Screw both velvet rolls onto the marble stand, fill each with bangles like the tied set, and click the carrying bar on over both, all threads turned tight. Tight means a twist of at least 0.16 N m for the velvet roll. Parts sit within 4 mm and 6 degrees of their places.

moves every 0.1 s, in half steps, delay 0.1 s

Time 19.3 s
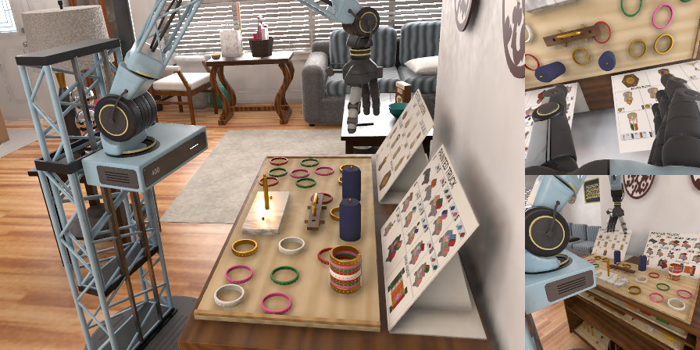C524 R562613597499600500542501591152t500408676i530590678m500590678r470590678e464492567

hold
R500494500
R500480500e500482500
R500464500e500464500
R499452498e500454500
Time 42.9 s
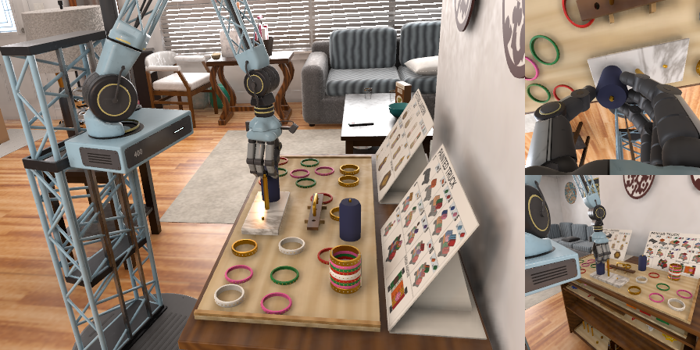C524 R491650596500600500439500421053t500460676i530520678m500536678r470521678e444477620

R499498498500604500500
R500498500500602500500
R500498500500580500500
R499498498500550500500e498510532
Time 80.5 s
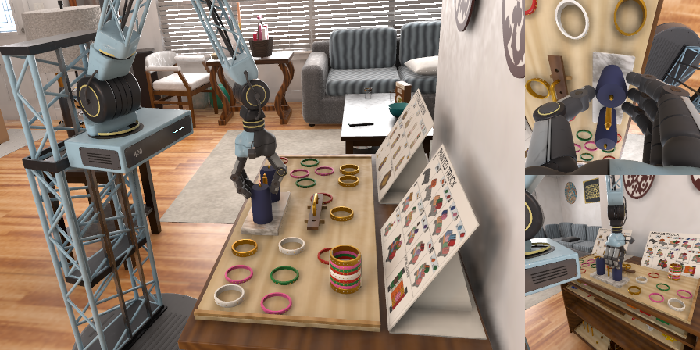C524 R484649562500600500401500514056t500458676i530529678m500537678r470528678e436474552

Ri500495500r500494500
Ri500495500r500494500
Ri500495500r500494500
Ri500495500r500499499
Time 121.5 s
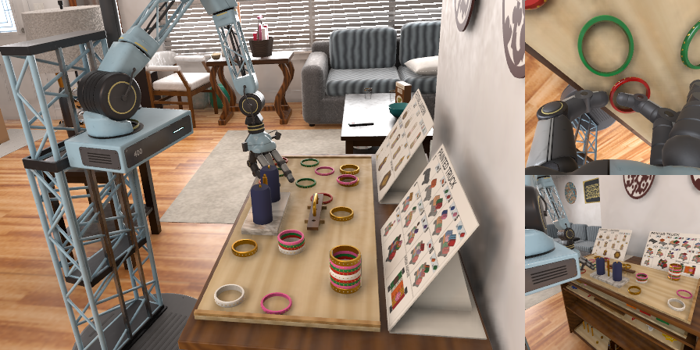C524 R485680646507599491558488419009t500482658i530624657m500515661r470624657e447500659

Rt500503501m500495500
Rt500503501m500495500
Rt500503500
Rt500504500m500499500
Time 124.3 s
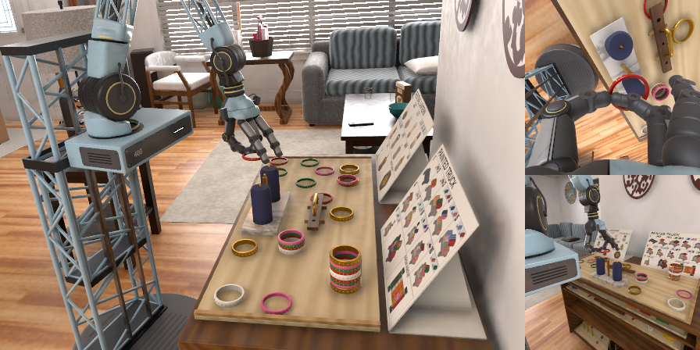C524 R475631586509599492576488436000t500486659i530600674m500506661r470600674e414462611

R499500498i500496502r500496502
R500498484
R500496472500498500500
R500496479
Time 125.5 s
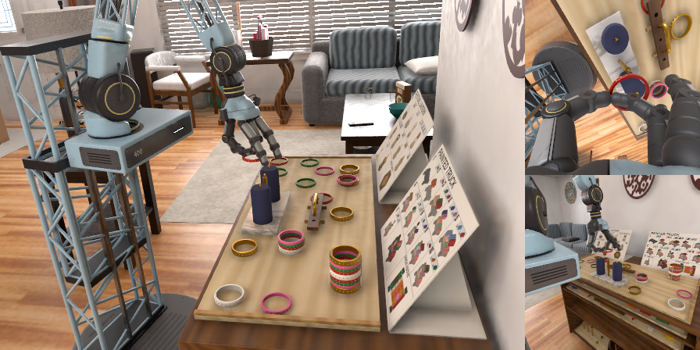C524 R475630580509599492577488437000t500486658i530596676m500506661r470596676e415461607

hold
hold
hold
R499500498
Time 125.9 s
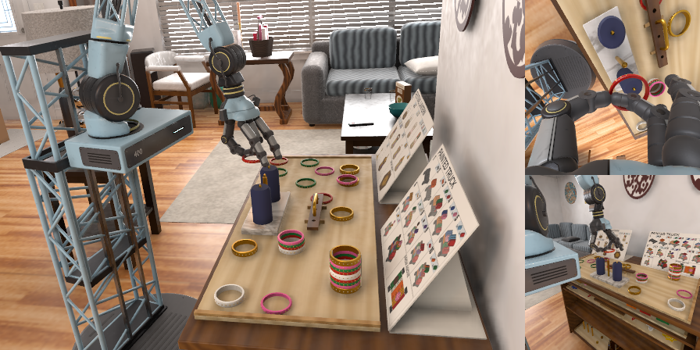C524 R475630578509599492577488438000t500486658i530596676m500506661r470596676e415461606

hold
R499500498
R499498487
R499498475502498499500
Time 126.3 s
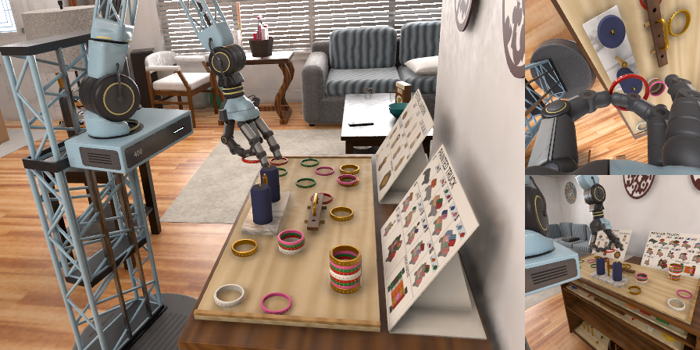C524 R475630577509599492577488438000t500486658i530596676m500506661r470596676e415461606

R500498479
R498498489500500500500i500499500m500482488r500499500
hold
hold
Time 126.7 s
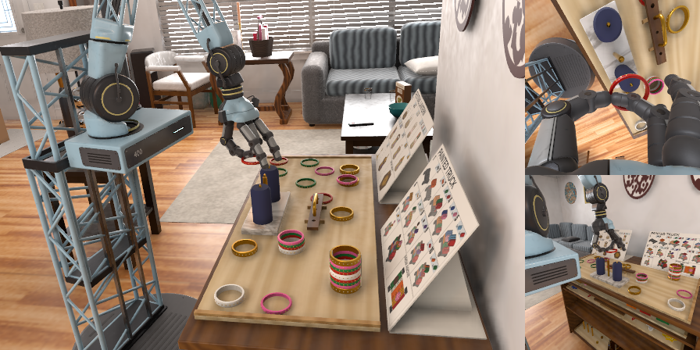C524 R475629574509599493578489438000t500486658i530595676m500506661r470595676e415461604

hold
R502500487
R502500471499498498500
R501510451499496498500e526506489
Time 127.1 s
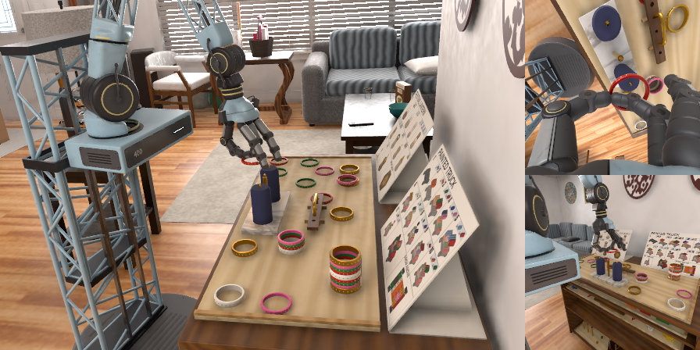C524 R475629571509599492578488439000t500486658i530594676m500506661r470595676e415461603

R502522436500496500500e547514489
R503530431500494500500e559518482
R501530430500494500500e559518475
R496528430497494499500e555518468
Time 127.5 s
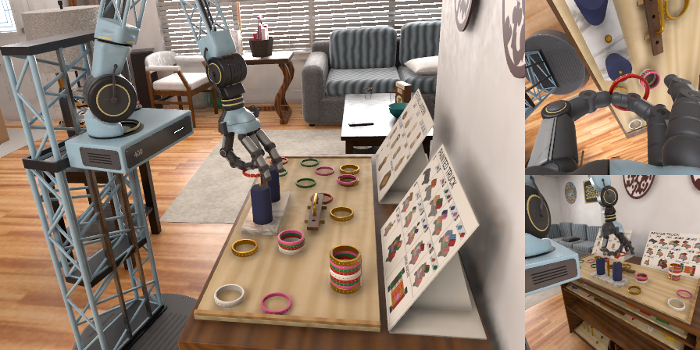C524 R475635557510599494580488442000t500486658i530595676m500506661r470595676e427464599

R498530429497494499500e554520461
R497532428500494500500e554524457
R493532425500492500500e553526455
R490534420500492500500e556528449
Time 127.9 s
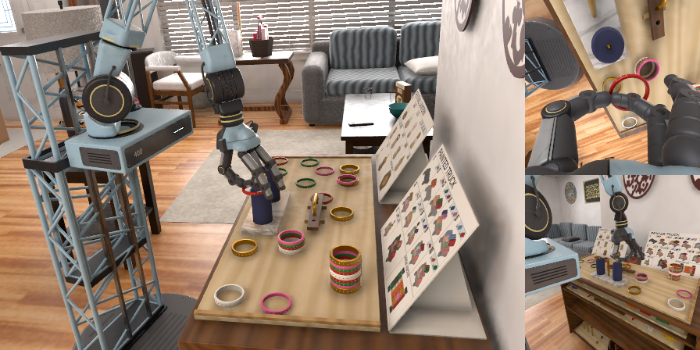C524 R474642542510599494583488446000t500486658i530595676m500506661r470595676e439469590

R488538412497490499500e562534443
R485544402497490499500e567544440
R480546398500488500500e574554445
R478544399500488500500e566556438
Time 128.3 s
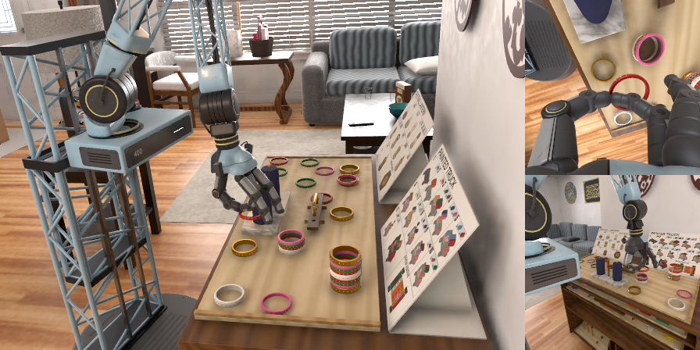C524 R471651522510599495587488452000t500486658i530595676m500506661r470595676e453479578

R476542403499490498500e548548423
R471542403497490499500
R468544403498490501500
R468544405500490500500
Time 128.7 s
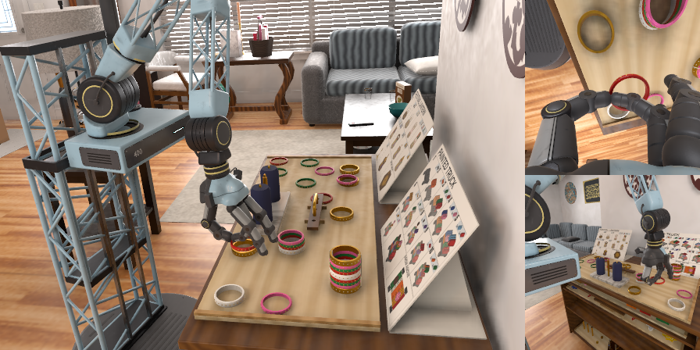C524 R465660501511599495590488459000t500486658i530595676m500506661r470595676e462489560

R466540414499492498500e513546416
R467532424497494499500e511540431
R473526442498496501500e505532446
R482520457500496500500e501524458
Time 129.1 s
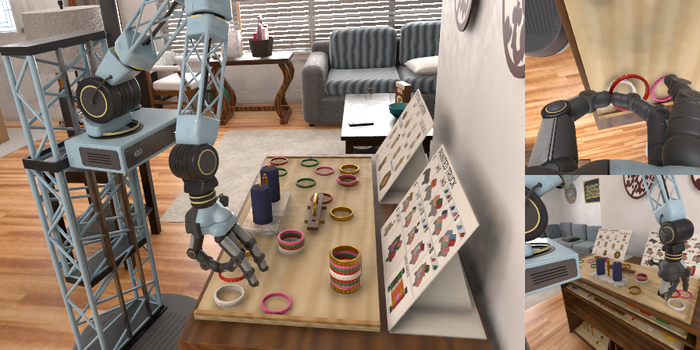C524 R458668485511599496592488464000t500486658i530595676m500506661r470595676e465498544

R488512472e499516475
R492506486
hold
hold
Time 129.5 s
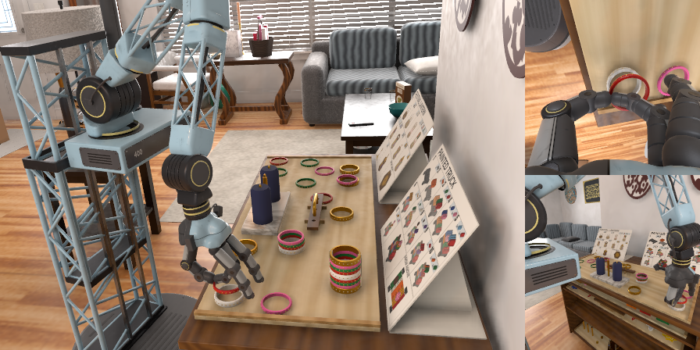C524 R456670481511599496593488465000t500486658i530595676m500506661r470595676e464501540

hold
hold
R500508504
R499518505
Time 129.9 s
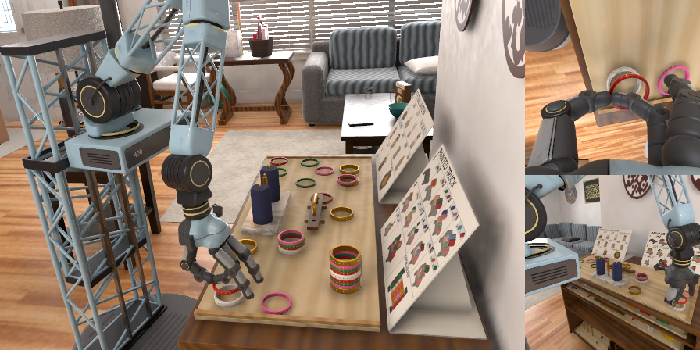C524 R456671482511599496593488465000t500486658i530595676m500506661r470595676e465501540

R500522504t500514490m500482489
R501518502
R500514500
R500510500t500510493m500486492
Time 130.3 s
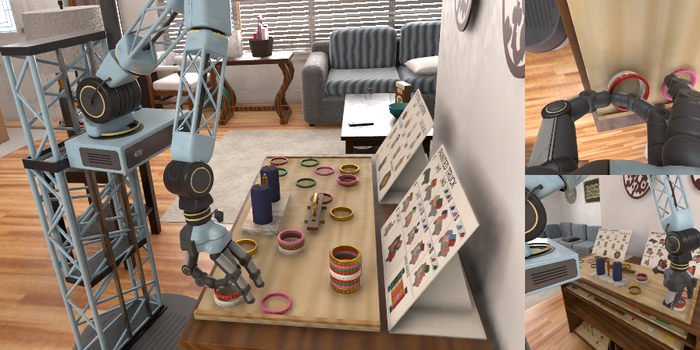C524 R457675482511599496593488465000t500487658i530595676m500506661r470595676e466504537

R499506498t500503498m500495498
Rt500499500m500500499
Rm500501500
Rt500498500i500506498m500503500r500505498
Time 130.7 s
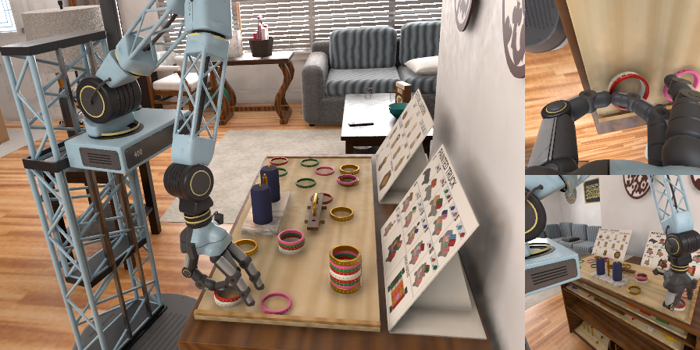C524 R456675482512599496593488465000t500486658i530595676m500507661r470595676e466504537

Rt500495500i500515492m500507500r500517491
Rt500493499i500517491m500509499r500520489
Ri500516490m500508499r500519488
Rt500497500i500515490r500514489
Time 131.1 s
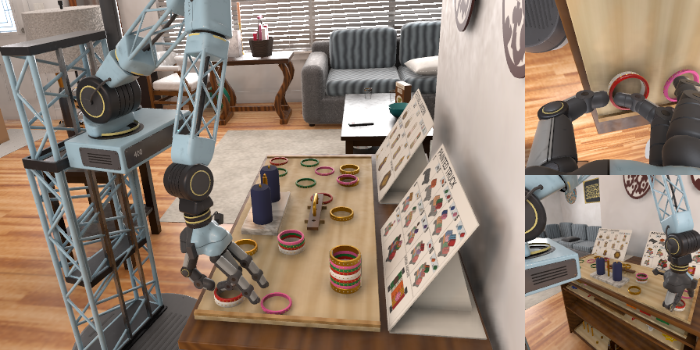C524 R456675482512599496593488465011t500480658i530612667m500515660r470614666e466504537

Ri500512491r500510492
Rt500501500i500508493
R500498500t500501500i500504496r500504497
R501484502i500502498
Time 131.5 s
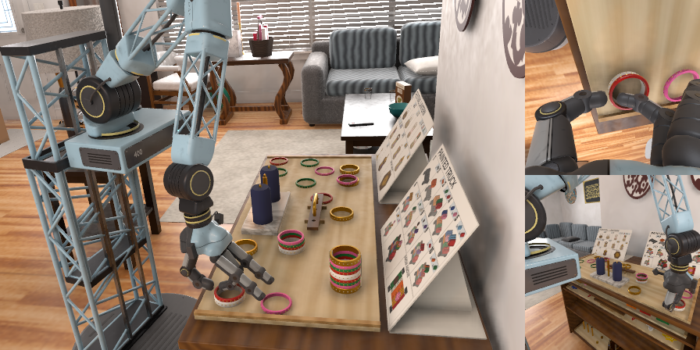C524 R456675482512599496593488465014t500480658i530621660m500517660r470624657e466504537

R500464504i500503497
R503440512i500503497e484456544
R510424524i500505496e480444565
R520416551500498500500e474434587
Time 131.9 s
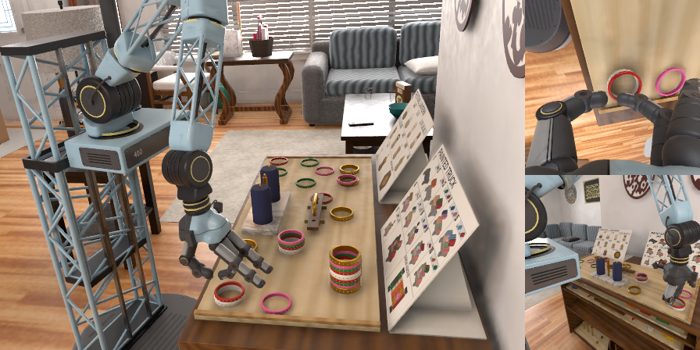C524 R457664485512599496593488465014t500480658i530620661m500517660r470625657e462495546

R528418576500496500500i500505496e469432602
R533432592500494500500i500504496e468438604
R536448597501494502500i500502498
R539462602501494502500
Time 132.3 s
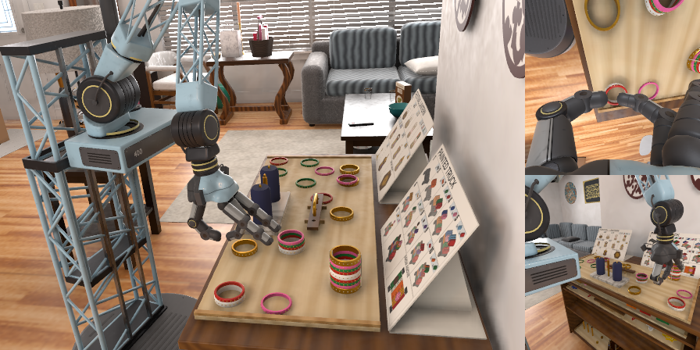C524 R464649502512599496594487468014t500480658i530624657m500517660r470625657e455482567

R541470606501494502500e459458577
R542476612501494502500e451460559
R541480610502494499500e444460540
R544484611502494499500e444464528
